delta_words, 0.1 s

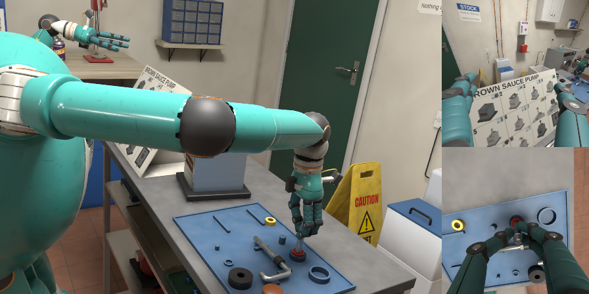R 228 478 801, 9 100 3, 33 0 -94, 4, tips 0 -11 146, 12 10 147, -12 12 147. L -317 209 1422, 98 17 -1, -1 1 -100, 126, tips 0 75 145, 12 -74 147, -12 -74 147. Base. Camera 559, 4 35 93, 100 -10 0

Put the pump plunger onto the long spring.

R up 5 away 1 close 4t500511494i500492496m500492496 B500500500
